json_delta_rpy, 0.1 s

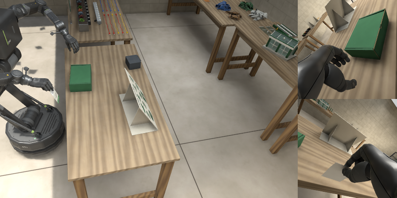R 411 -300 198, 46 9 -88, 88 8 47, 0, tips 15 42 123, 17 53 125, 6 45 63, -10 43 56, -22 42 51. L 397 253 150, 15 -10 -98, -81 56 -18, 50, tips 15 -14 125, 21 -79 126, 4 -79 126, -12 -80 122, -27 -82 109. Base. Camera 1020 -1463 1324, 3 72 -70, 100 4 9

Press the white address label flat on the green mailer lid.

{"right": {"position": {"x": 0.0, "y": -0.4, "z": -0.1}}, "left": {"position": {"x": 0.0, "y": -0.4, "z": 0.1}}, "base": {"forward": -1.2, "left": 8.9, "turn_left": -0.2}}
